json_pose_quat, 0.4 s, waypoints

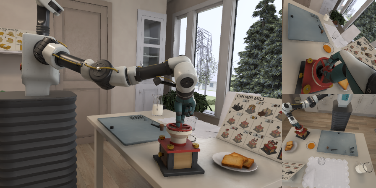R 472 -597 933, -2 4 -100, 72 69 2, 15, tips 17 31 124, 24 60 125, 6 62 125, -10 43 56, -22 41 51. Base. Camera -38 -1205 1143, 47 87 -12, 88 -47 3
{"arm": {"position": [0.472, -0.597, 0.933], "rotation": [0.017, -0.390, -0.920, -0.016], "gripper": 0.015, "thumb": [0.017, 0.031, 0.124], "index": [0.024, 0.060, 0.125], "middle": [0.006, 0.062, 0.125], "ring": [-0.010, 0.043, 0.056], "little": [-0.022, 0.041, 0.051]}, "base": [0.000, 0.000, 0.000]}

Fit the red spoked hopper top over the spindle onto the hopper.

{"arm": {"position": [0.472, -0.597, 0.929], "rotation": [0.016, -0.390, -0.920, -0.015], "gripper": 0.000, "thumb": [0.017, 0.043, 0.120], "index": [0.023, 0.054, 0.123], "middle": [0.006, 0.055, 0.123], "little": [-0.021, 0.041, 0.051]}}
